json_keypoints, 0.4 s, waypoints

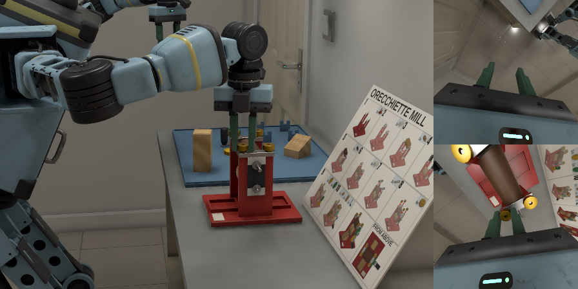R 485 -463 167, 0 0 -100, 96 -29 0, 22. L 384 401 254, 0 0 -100, -89 -45 -1, 47. Base. Camera 280 -1715 543, 12 95 -28, 99 -12 -1
{"right": {"points": [485.5, -462.4, 287.3, 464.9, -456.6, 167.3, 505.3, -468.7, 167.2]}, "left": {"points": [383.1, 400.5, 373.8, 353.7, 386.1, 253.6, 413.5, 416.0, 254.0]}, "base": [0.0, 0.0, 0.000]}

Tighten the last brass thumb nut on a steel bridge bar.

{"right": {"points": [486.7, -462.6, 287.5, 483.0, -452.9, 167.5, 489.4, -471.9, 167.4]}, "left": {"points": [383.5, 400.5, 373.5, 354.1, 386.1, 253.3, 413.8, 416.0, 253.7]}, "base": [0.1, 0.0, 0.000]}
